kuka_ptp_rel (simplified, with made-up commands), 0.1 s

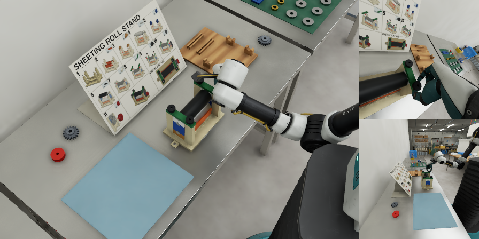R joints 13 9 99 -24 -96 61, 449 -376 149, 0 1 -100, 37 -93 -1, 17, tips 15 25 124, 15 69 125, 7 45 63, -10 43 56, -22 42 51. Torso joints 451. Base. Camera 299 501 1233, 18 -54 -82, -95 -31 0

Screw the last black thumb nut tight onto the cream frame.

PTP_REL {A1 -3.05, A2 4.42, A3 3.36, A4 8.94, A5 4.47, A6 -7.93}
GRIP(17.1)
SET_thumb({thumb_x 0.6, thumb_y -0.9, thumb_z -0.1})
SET_middle({middle_x 0.0, middle_y -0.5, middle_z 2.0})
